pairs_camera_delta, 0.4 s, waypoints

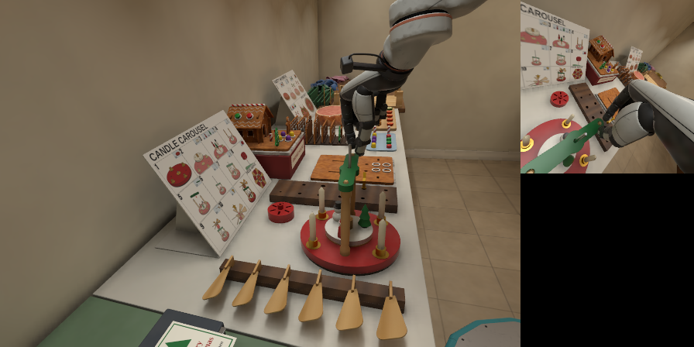R 223 -68 721, 8 88 47, -19 -45 87, 4, tips 22 48 177, 22 85 179, 9 62 106, -14 57 94, -30 55 85. Base. Camera 485, -10 -91 -41

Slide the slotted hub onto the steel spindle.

position x=-88 y=+14 z=+44 rotation rx=+0.1 ry=-1.7 rz=-0.6 grip=-1 thumb thumb_x=+0 thumb_y=+0 thumb_z=+0 index index_x=+0 index_y=+0 index_z=+0 middle middle_x=+0 middle_y=+0 middle_z=+0 ring ring_x=+0 ring_y=+0 ring_z=+0 little little_x=+0 little_y=+0 little_z=-1
